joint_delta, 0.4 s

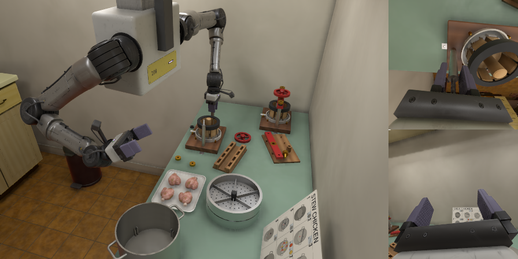R joints -59 10 25 139 -8 44 35, 199 -324 1256, 82 28 49, 28 -96 9, 94. L joints 0 89 -74 127 25 -41 73, 127 433 968, 0 0 -100, 6 -100 0, 27. Torso joints 667. Base. Camera 663 -909 1757, -37 76 -54, 90 44 0

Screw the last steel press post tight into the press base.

L493500508500502499724473 B500500500
